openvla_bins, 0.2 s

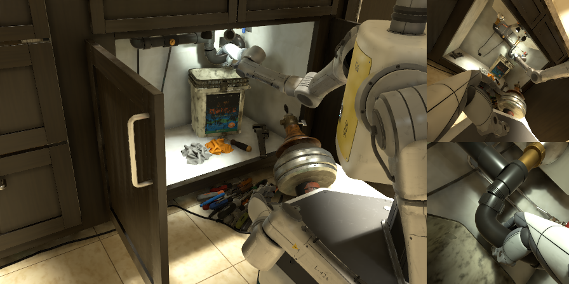R 38 -381 1745, -37 35 86, -48 -86 15, 0, tips 18 45 130, 24 61 132, 7 50 132, -11 54 128. L 187 154 979, 72 -6 69, 65 39 -65, 71, tips 11 -7 134, 25 -94 135, 6 -95 135, -11 -95 131. Base. Camera 820, 4 -88 -47

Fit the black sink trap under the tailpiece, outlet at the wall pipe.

126 126 126 128 128 128 0 128 128 128 128 128 128 128 127 127 128 128 128 128 128 128 128 128 128 176 128 128 128 128 128 128 128 128 128 128 128 128 128 128 128
